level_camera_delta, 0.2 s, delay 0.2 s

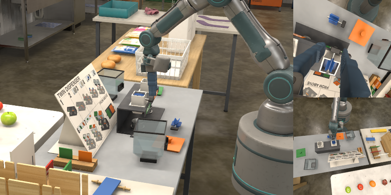R 57 692 1737, 9 100 -4, -12 -3 -99, 47. Base. Camera 888, 2 38 92, 100 -4 0

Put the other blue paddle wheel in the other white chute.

R575529508500429506503 B500500500
